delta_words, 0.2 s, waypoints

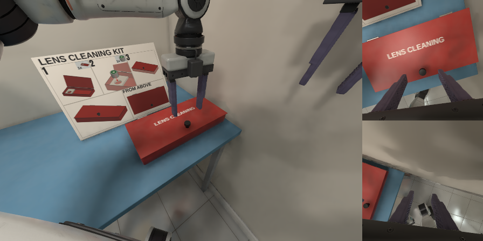R 286 106 229, 13 99 8, 71 -3 -70, 46. L 21 246 325, 1 100 -2, 91 0 42, 81. Base. Camera 379, 0 68 73, 100 0 0

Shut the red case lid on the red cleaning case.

R right 0 L up 36 tipaway 0 open 9 B500500500
